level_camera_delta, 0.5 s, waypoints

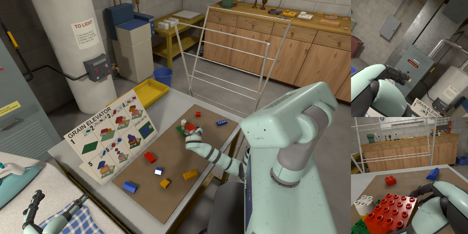R 83 851 805, -41 63 66, 85 0 52, 44, tips 18 0 104, 19 75 106, 5 38 53. L -241 397 193, 7 13 99, 100 -3 -7, 81, tips 13 10 103, 18 -89 104, 3 -89 105. Base. Camera 893, -1 68 74, 100 1 0

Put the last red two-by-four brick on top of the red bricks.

R501491498500500500507t495496500i495507500m500499508 L501500498 B500500500
